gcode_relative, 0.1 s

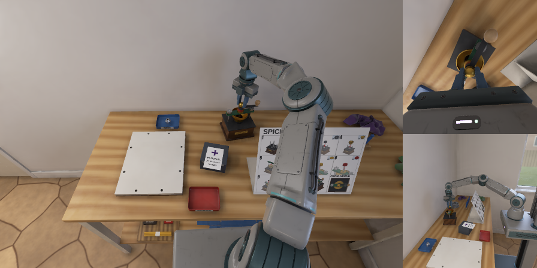R 724 -88 192, 0 0 -100, -75 -67 0, 23. Base. Head -3 49. Camera 2 146 800, 66 -3 -75, -5 -100 0

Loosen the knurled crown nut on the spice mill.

G91 G1 X0.0 Y0.0 Z0.0 A0.0 B0.0 C0.0 S37.2
